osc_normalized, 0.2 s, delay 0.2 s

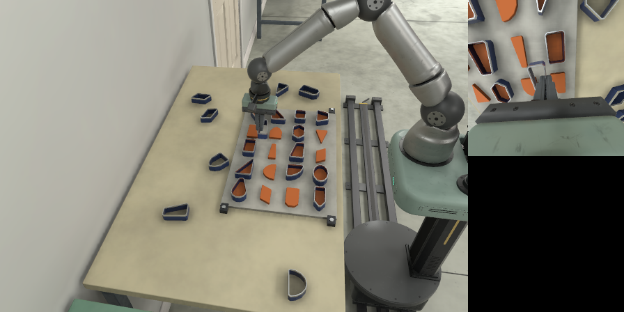R 589 -4 79, 0 -1 -100, 100 -5 0, 1. Base. Camera 441 1004 915, 17 -70 -69, -98 -19 -5

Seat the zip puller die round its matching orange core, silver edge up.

[-0.072, 0.093, -0.067, 0.006, -0.003, -0.012, 0.99, 0.000, 0.000, 0.000]
